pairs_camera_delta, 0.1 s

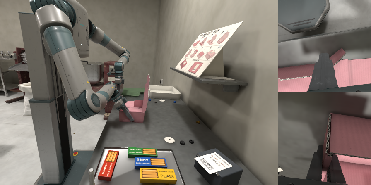R -49 181 906, 54 81 24, 0 -28 96, 9. L -177 39 1131, -6 96 27, 0 -27 96, 0. Base. Camera 461, 6 -96 -28

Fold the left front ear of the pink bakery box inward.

R: position x=+0 y=+1 z=+0 rotation rx=-0.1 ry=-0.1 rz=+0.0 grip=-9 | L: position x=-9 y=+52 z=+21 rotation rx=+0.5 ry=+0.0 rz=+0.2 | base forward=+0 left=+0 turn_left=+0.0
